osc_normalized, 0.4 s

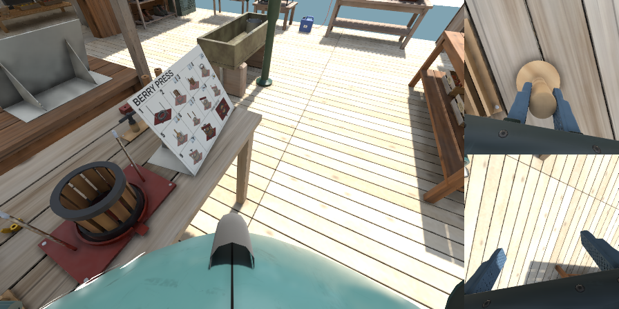R 337 -459 305, 35 1 -94, 93 7 35, 110. L 178 630 131, -14 22 -96, 85 53 0, 29. Base. Head 0 49. Camera 108 0 541, 66 0 -75, 0 -100 0

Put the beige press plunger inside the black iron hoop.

[0.000, 0.000, 0.000, 0.000, 0.000, 0.000, -1.00, 0.031, -0.036, 0.197, -0.001, 0.004, -0.112, 1.00, 0.000, 0.000, 0.000, 0.000, 0.000]
